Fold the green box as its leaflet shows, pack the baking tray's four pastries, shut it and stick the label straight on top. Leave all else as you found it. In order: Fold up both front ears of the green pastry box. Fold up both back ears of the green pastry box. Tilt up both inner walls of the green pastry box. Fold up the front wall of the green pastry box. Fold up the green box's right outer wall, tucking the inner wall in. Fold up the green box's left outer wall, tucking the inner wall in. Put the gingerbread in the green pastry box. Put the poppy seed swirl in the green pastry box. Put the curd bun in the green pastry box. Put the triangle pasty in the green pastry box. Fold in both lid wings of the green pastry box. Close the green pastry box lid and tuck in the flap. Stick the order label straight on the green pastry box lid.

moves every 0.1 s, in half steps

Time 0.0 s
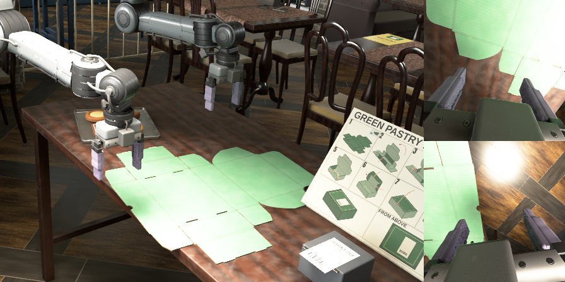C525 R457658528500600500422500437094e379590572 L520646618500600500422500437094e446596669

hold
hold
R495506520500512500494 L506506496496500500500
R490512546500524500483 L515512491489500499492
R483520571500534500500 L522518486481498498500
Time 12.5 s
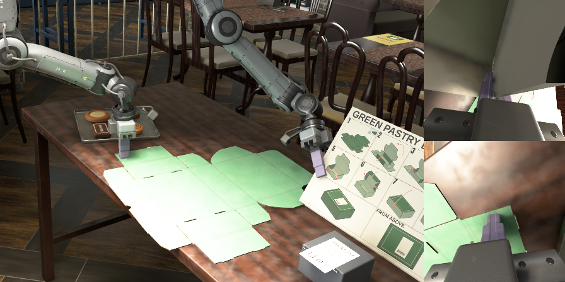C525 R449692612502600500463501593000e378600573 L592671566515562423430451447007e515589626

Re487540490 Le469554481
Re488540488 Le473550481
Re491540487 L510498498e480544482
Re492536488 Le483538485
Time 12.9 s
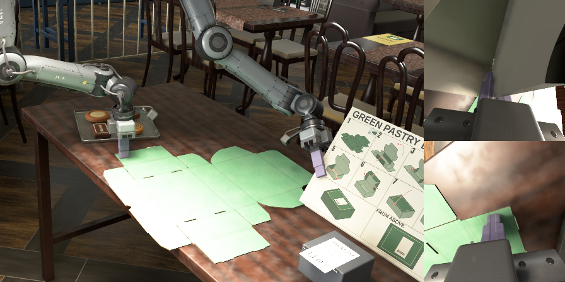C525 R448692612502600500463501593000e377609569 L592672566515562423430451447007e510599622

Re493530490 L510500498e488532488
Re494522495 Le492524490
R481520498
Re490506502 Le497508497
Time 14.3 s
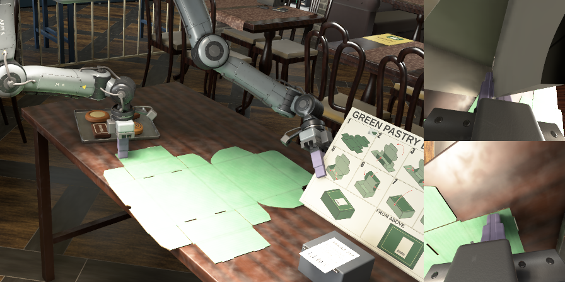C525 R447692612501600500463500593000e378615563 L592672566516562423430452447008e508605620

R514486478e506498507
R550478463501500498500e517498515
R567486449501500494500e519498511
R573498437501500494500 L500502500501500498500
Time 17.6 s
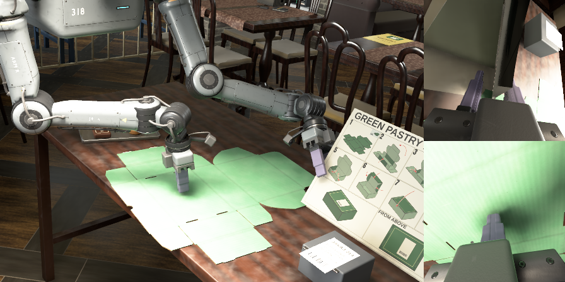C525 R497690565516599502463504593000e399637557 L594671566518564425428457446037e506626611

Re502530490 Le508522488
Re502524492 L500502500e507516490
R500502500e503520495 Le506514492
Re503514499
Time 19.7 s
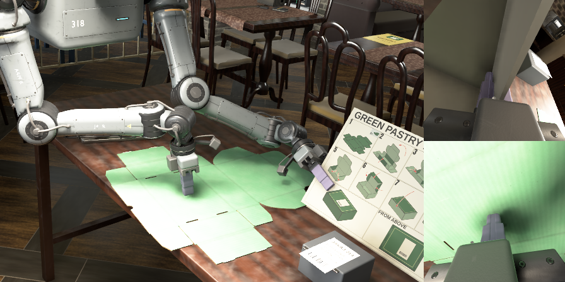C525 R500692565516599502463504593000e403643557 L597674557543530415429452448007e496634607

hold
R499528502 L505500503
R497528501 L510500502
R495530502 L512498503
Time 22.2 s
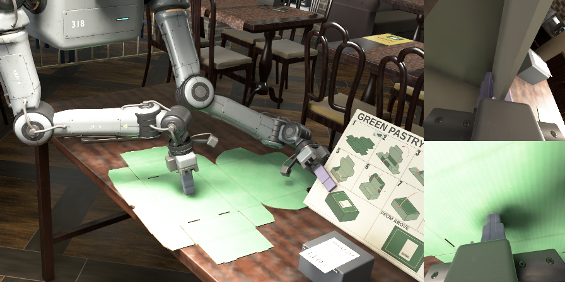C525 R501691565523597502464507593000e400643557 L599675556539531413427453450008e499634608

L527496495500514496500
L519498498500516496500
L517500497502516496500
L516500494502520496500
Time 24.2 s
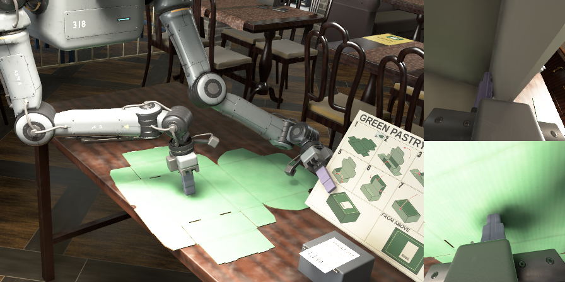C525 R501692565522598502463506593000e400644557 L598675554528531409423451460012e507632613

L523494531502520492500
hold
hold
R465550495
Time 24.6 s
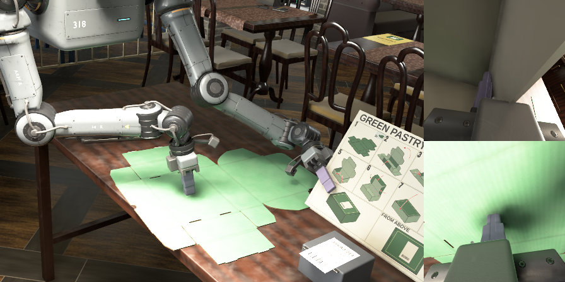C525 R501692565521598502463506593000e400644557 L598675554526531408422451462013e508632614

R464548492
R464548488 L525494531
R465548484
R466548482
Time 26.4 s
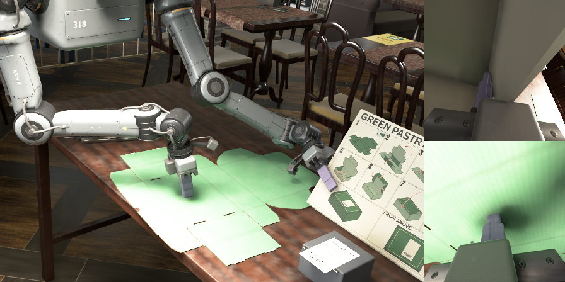C525 R500692561521598504463504593000e399644558 L600675557527531409422452460013e509632614

R472546461
R471546462
hold
R469546477
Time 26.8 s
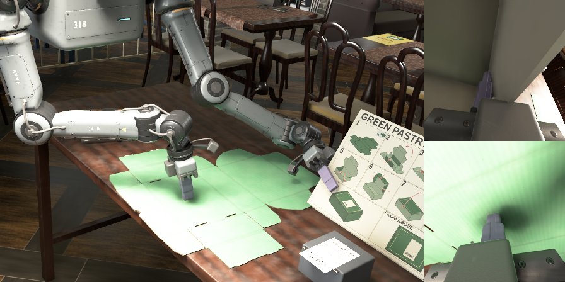C525 R500692559520598504463504593000e399644558 L600675556528531409422452460014e509632614

hold
hold
hold
hold
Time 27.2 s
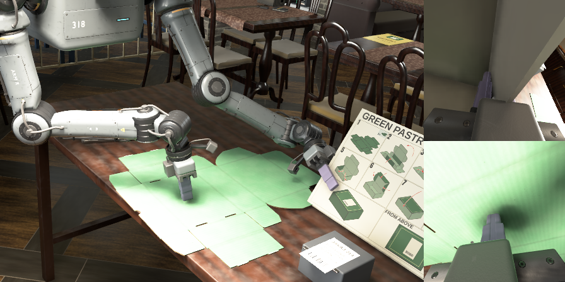C525 R500692558521598504463504593000e399644559 L600674557527531409422452460014e510632615

hold
R479530488 L508500510501504494500
R486512492 L509500509501492494500
R496492489495498506500 L508500506501486494500
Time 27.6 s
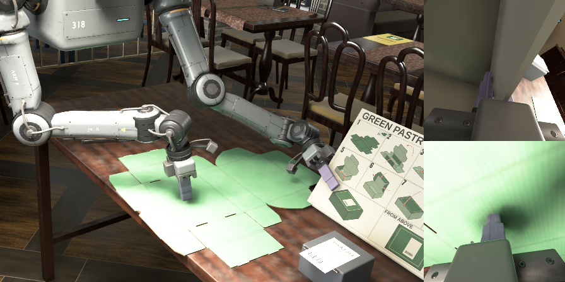C525 R499691557519598503464504593000e399644557 L601675557534532412425452454010e505633611

R509474484496490505500 L507498503499486493500
R523474455494478504500 L504498500499494493500
R523492420490466507500
R521500402490460507500
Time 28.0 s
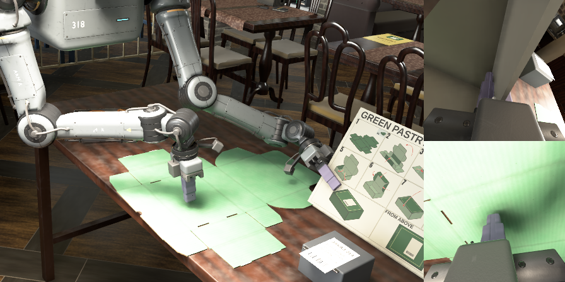C525 R502688547515599501449507586000e405643553 L602675558541532415429452448007e501634608

R520502404490460507500
R519504412491464505500
R517506424492468503500
R510514454495480502500
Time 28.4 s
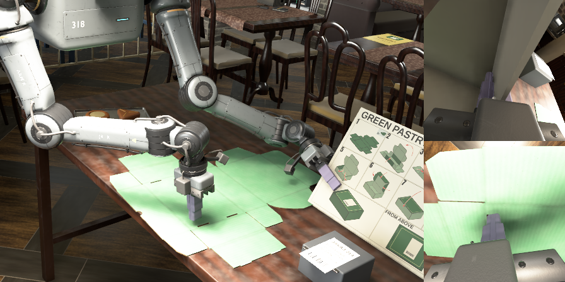C525 R506688527511599498427509567000e412640548 L602674558541532414429452448007e501634609

R503522484
R499522497
R498518499
R498514499
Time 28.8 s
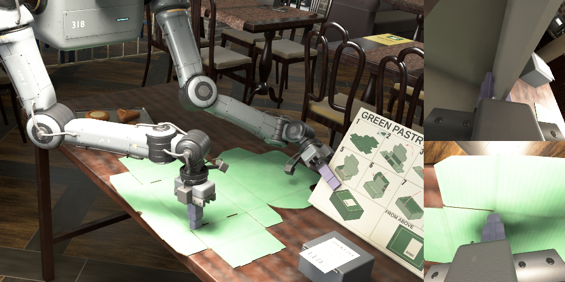C525 R507692525510599498425509565000e413640547 L602674558541532414429452448007e501633609

R496514500
R494518499 L504500502
R493520497 L505500503
R491524496 L509498504
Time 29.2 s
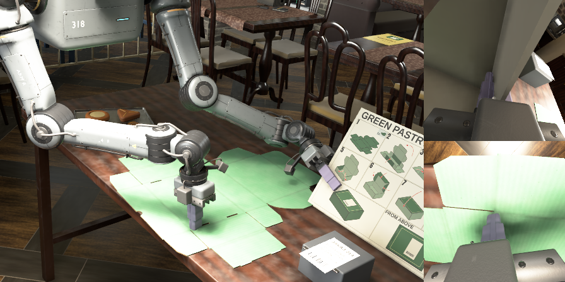C525 R507692525511599498425510565000e412640547 L602675558541532414429452449007e502633609

R487526494 L511498505
R485530493 L513496506
R484532492 L516496509
hold
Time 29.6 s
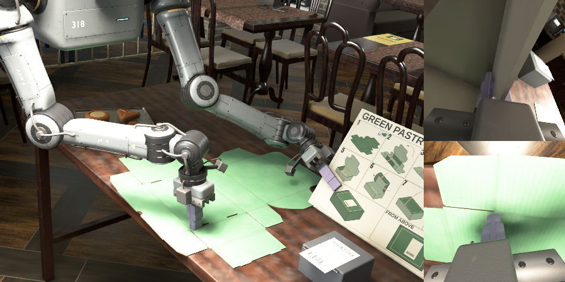C525 R507692525512599498425511565000e412640548 L602675558540531414429452449007e503633609

hold
R482536492500502504500 L523496502503494493500
R480538491500506504500 L530496496503488493500
R478542490499508506500 L537496491503482493500
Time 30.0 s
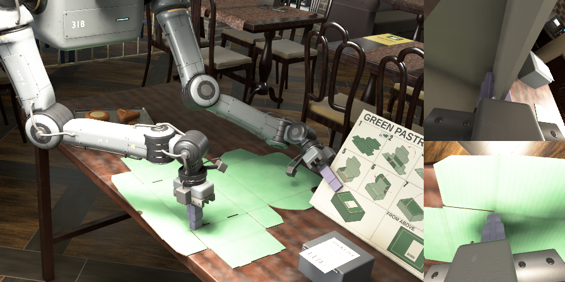C525 R507692525512599498426511566000e412640548 L603675556540531414429451449008e503633609

R476544489499508506500 L542496491503476493500
R474548490499510506500 L545496488505474494500
R472550489501512507500 L547498484504474495500e484490464
R471552491501512507500 L546498481504476495500e493488468
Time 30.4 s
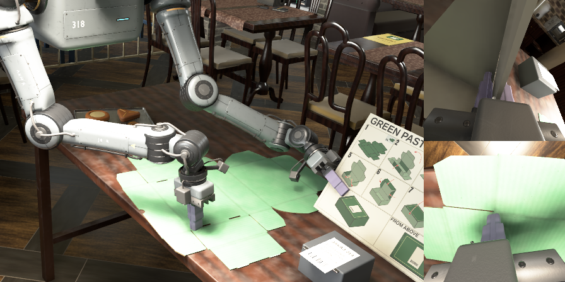C525 R507692525513599497430512570000e412640547 L606675551546530417432452445012e502631605

R471552491501512507500 L545498479504478495500e495488473
R470552493501514507500 L544498476
R470552493500514509500 L543498474
R470552493502514510500 L541500473
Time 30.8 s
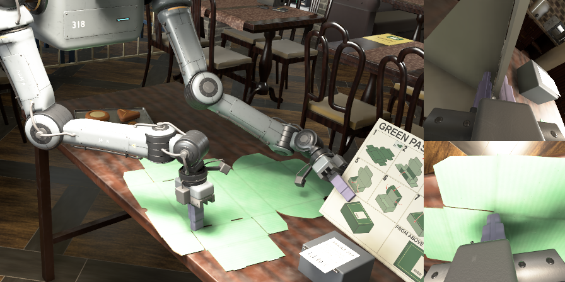C525 R507692524513599495436512576000e412640547 L609674543545530416431452446014e505629604

R469552495502514510500 L541500473
R469552495503512508500 L539500472
R469552497503512508500 L538500474
R469552497502512510500 L537500477
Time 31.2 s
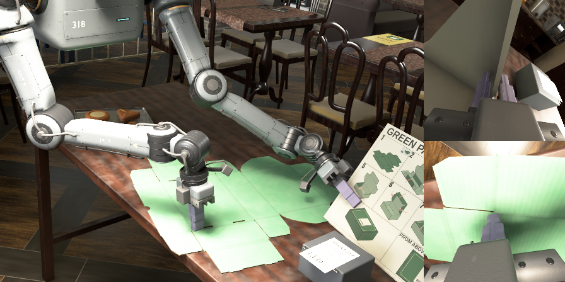C525 R508692524513599495442512581000e412640547 L611674536545530416430453446018e508627603

R469552497502510510500 L534500478
R466552498503508508500 L533502482
R466550498501508507500 L531502486
L529502494
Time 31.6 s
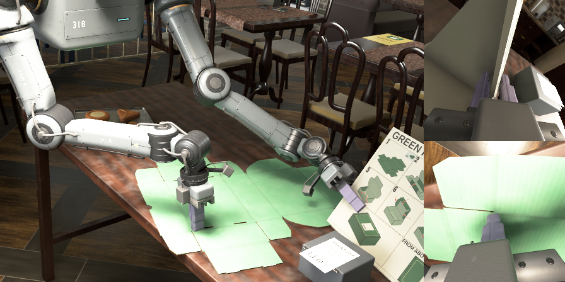C525 R508692523513599494446512583000e412640546 L612674532545530416430453446020e510626602

hold
hold
hold
hold
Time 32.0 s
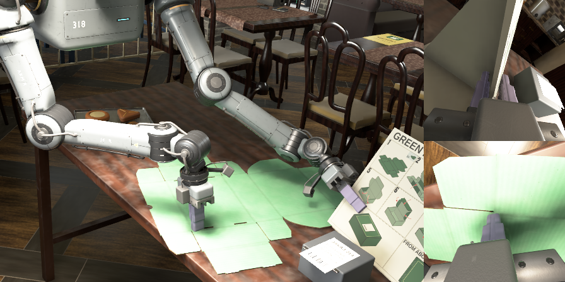C525 R508692523513599493447513584000e412640546 L612674531545529416430453446020e511625602

hold
hold
hold
hold
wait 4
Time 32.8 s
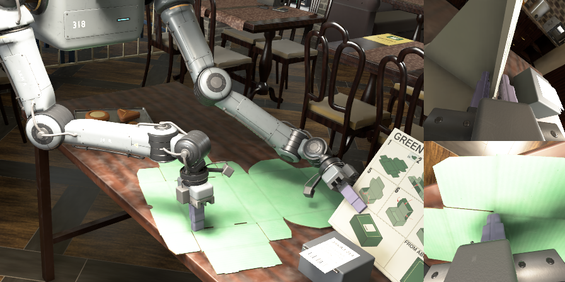C525 R508692523513599494447513584000e412640546 L613674530546529416431453446019e511625601

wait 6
R465552499502502510500
hold
hold
hold
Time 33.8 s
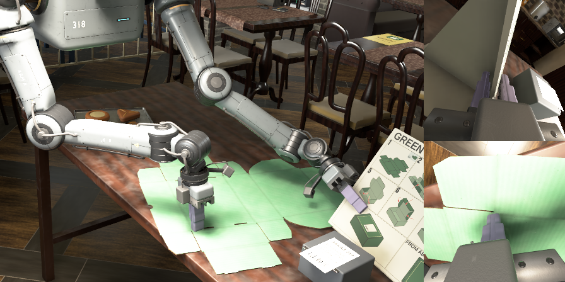C525 R508692523513599494447512584000e412640546 L613674530546529416431452446019e511625601

hold
R471542500502498510500 L510506522
R475534502502496510500 L496506533
R479526503501494507500 L482508538
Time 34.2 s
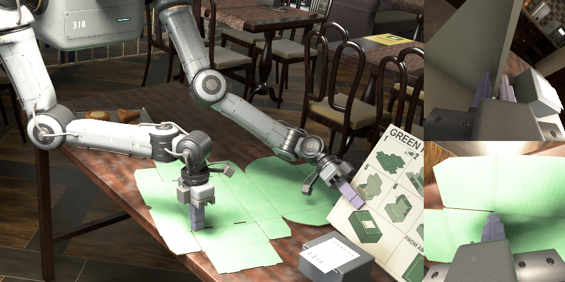C525 R508692523511599494444511582000e413640546 L612673534548528417431453444016e507627601

R481518507502492505500 L473510536
R481518509503492503500 L468516536507484503500
R482516511502490501500 L471518539506486505500e445510481
R483516512502488501500 L474520543508488506500e447508480
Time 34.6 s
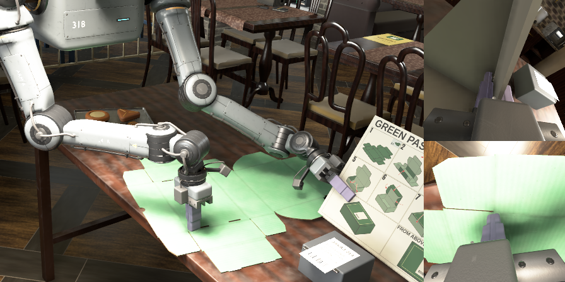C525 R505692524510599495438510578000e411640546 L607672542550525417431454444010e500630601

R482516511502488501500 L471518544e448510485
R479516512502488501500 L468518545509490509500
R479516512502488501500 L468516545
R480516511502488501500 L471516544510492507500
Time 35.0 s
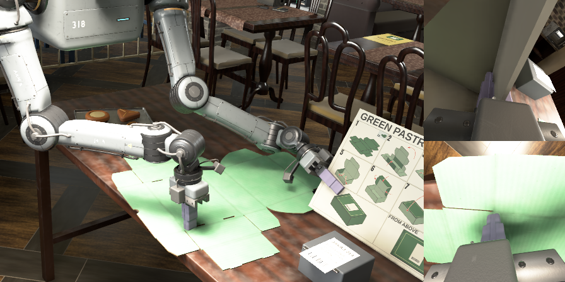C525 R503692524510599495431511571000e409641546 L601673551551526418432454443007e495633602

R480516511502490501500 L470516541
R480516511504490502500 L470514537508498506500
R482516510504490502500 L472512533
R485516509502492501500 L473508530
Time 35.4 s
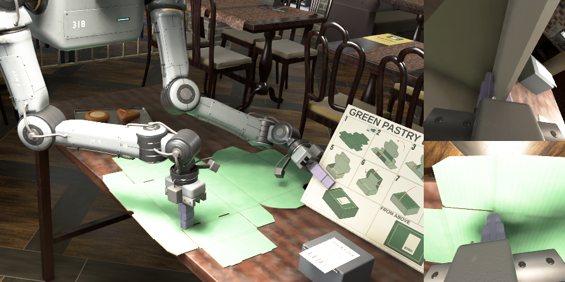C525 R501692525511599497425510566000e407642548 L597673558554528420435454440007e488635602

R483514508501494503500 L474508523
R486496507 L481508513
R489478510502496501500
R481470536503482499500
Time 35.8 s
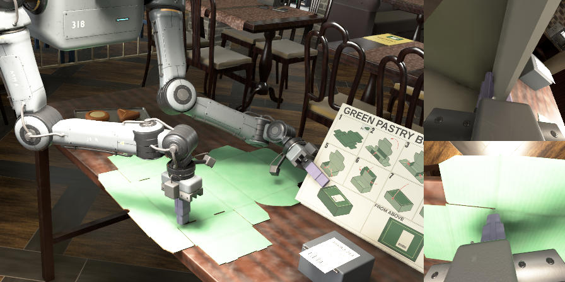C525 R498689528510599498422509562000e405642548 L594674561553529420435453440007e486635603

R465476567504468502500 L497504501
R450490589506458505500e457508546
R447500597507452503500
R446502598507452503500
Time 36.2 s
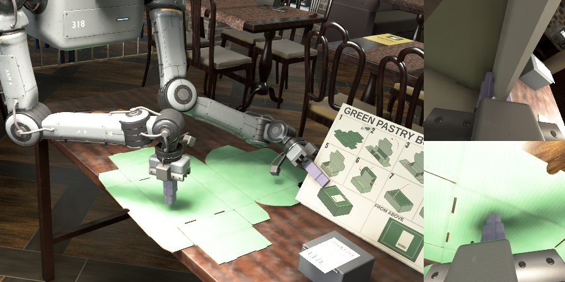C525 R488687547507600505406505533000e396644557 L594674561552529420435453440007e487635603

R444502598506452505500
R443502599506452505500
R444502598507452503500
R446502598507452503500
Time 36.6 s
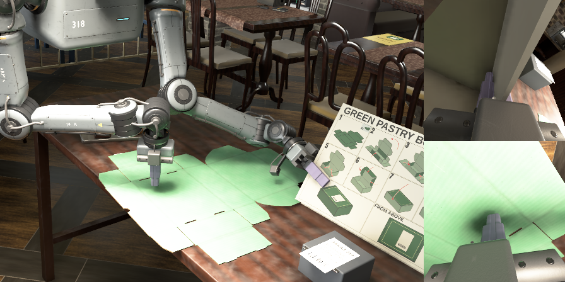C525 R475687569502599511400502496000e386644565 L594674561552529420435453440007e487635603

R444500598506452505500
R444500598506452505500
R445502596507452503500e473492536
R445502596507452503500
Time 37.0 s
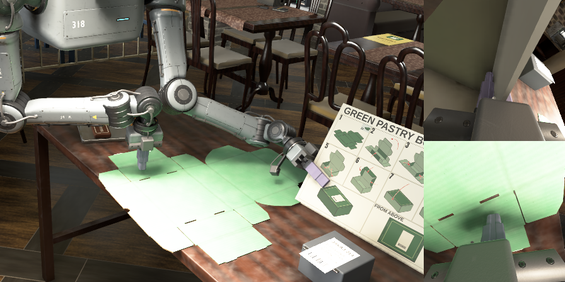C525 R463687591494599515408500460000e379643572 L594674561552529420435453441007e487635603

R446500594507454503500
R454500576506462505500
R469500554505472504500
R484500530504484502500
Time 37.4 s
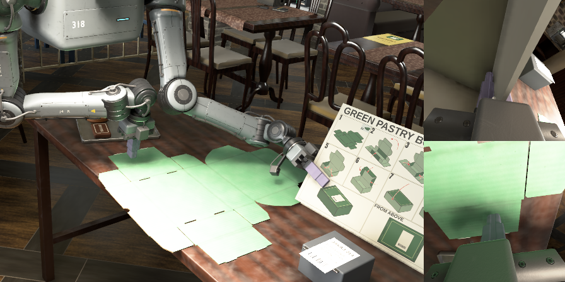C525 R455686606487598516422500437000e375642576 L594674561552529420435453441007e487635603

hold
hold
hold
R499510506
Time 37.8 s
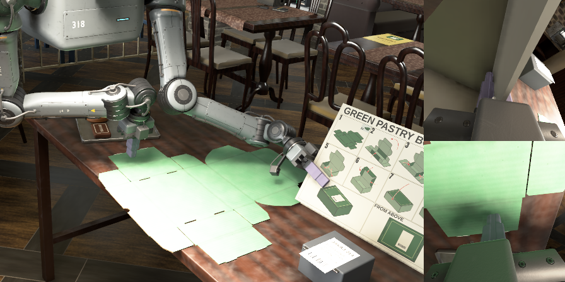C525 R455687606487598517423500437000e375641577 L594674561552529420435453441007e487635603

R500518513
R500520513
R501518512
R498514508
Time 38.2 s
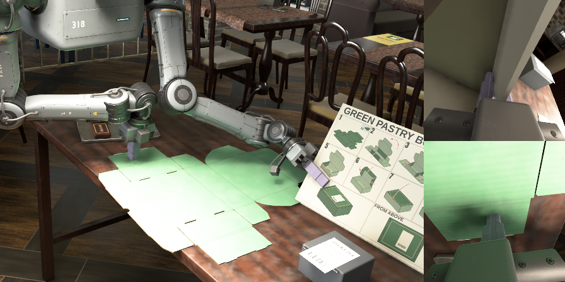C525 R455691609487598516423500437000e376642576 L594674561552529420435453441007e487635603

R498512504
R500512500
R500514500
R497516501 L502504501
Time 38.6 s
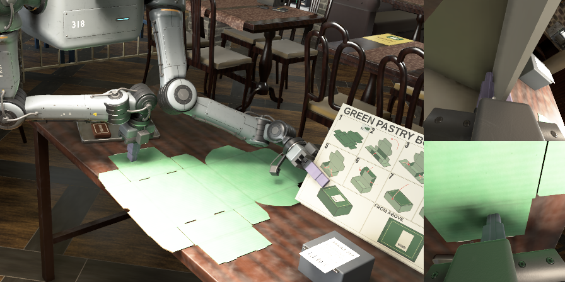C525 R455692609487598517423500437000e376642575 L594674561552529420435453441007e487635603

R495516502 L507504499
R493518501 L510502498e512496497
R490520502 L513500495
R488520503 L517500492
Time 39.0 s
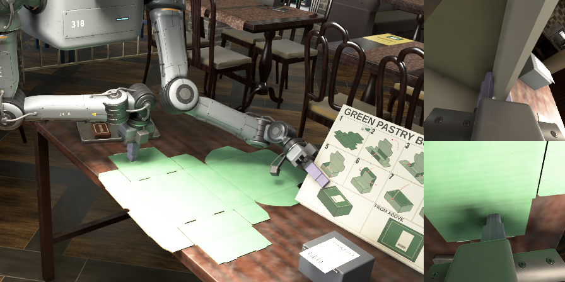C525 R455692609488598516422501437000e376642574 L595675561552529419435452441007e488635603

R487522505 L519498491
R487522505500500504500 L521498492
hold
hold
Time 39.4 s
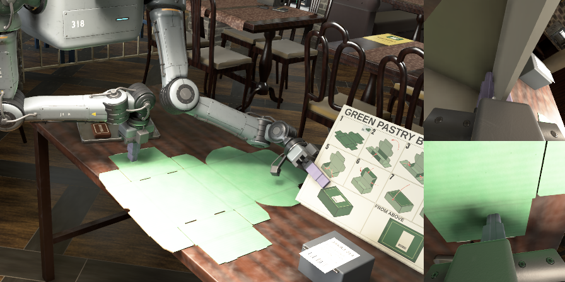C525 R455692609490598516422502437000e376642573 L595675561551529419435452441007e488635603

R482524505 L521498492
R480526504 L524498491
R480528504 L527498490
R478530505 L528498491
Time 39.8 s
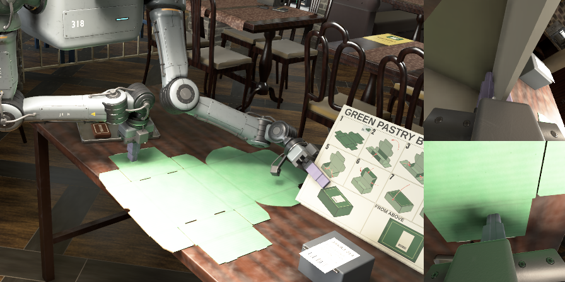C525 R455692609491598516422502437000e376642572 L595675561551529419435452441007e489635603

R478534505 L531498490
R476536504
L532498488
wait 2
R475536506
L534498489
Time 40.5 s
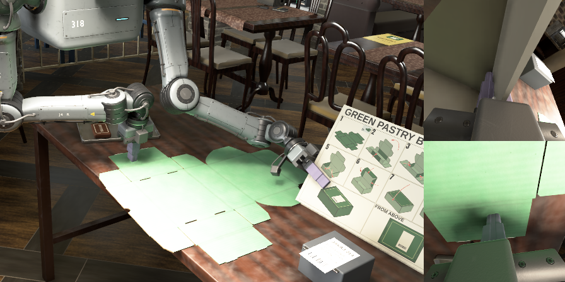C525 R455692609492598515422503437000e376643572 L595675561551529419435452441007e489635603

R475538506
R473538505
hold
R473540505 L536498488
hold
hold
hold
hold
R472540505
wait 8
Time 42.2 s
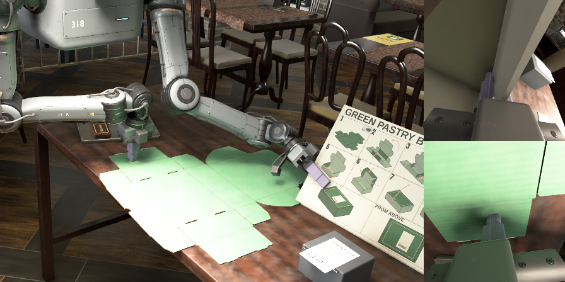C525 R455692609492598516422504437000e375643571 L595675561551530419435452441007e489635603

hold
hold
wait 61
R469542506
hold
